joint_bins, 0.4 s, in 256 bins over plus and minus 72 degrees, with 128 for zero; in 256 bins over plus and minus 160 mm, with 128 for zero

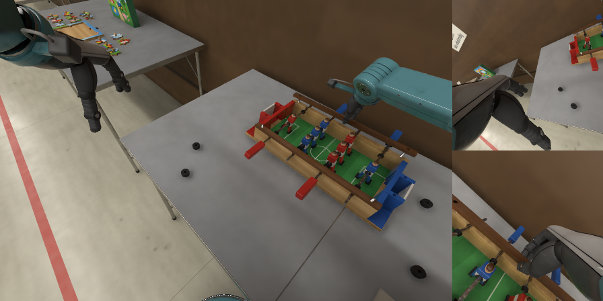R joints 90 33 -94 56 53 -64 76, 696 -351 108, 1 2 -100, 76 -65 0, 13, tips 15 32 125, 21 60 126, 5 61 125. L joints 86 59 -49 131 71 -103 61, 447 245 319, -3 0 -100, -100 0 3, 96, tips 15 12 123, 21 -106 124, 4 -106 125. Torso joints 266. Base. Camera 161 6 555, 63 5 -77, 8 -100 0

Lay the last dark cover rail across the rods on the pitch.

129 128 128 128 128 125 130 0 128 128 128 128 128 128 128 128 128 128 128 128 128 128 128 128 255 128 128 128 128 128 128 128 128 128 128 128 128 128
